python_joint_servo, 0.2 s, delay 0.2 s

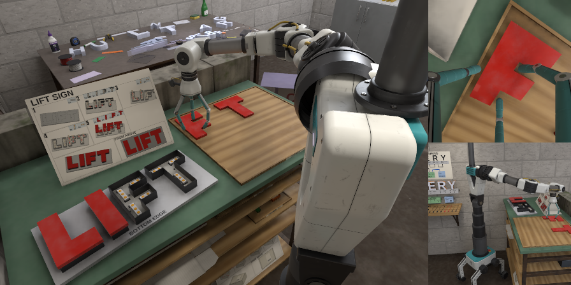R joints 44 77 -52 73 -97 80 -58, 466 -579 893, 0 0 -100, -62 -78 0, 82, tips 0 -47 199, 41 23 200, -41 23 200. Torso joints 433. Base. Camera 98 352 1549, 23 -76 -60, -96 -27 -3
arm.servo_j([0.761, 1.339, -0.900, 1.282, -1.700, 1.398, -1.007])
arm.gripper.move(0.082)
arm.move_thumb(0.000, -0.047, 0.199)
arm.move_index(0.041, 0.023, 0.200)
arm.move_middle(-0.041, 0.023, 0.200)
torso.move(0.433)
base.move(0.000, 0.000, 0.000)

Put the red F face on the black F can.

arm.servo_j([0.743, 1.327, -0.907, 1.266, -1.702, 1.370, -1.012])
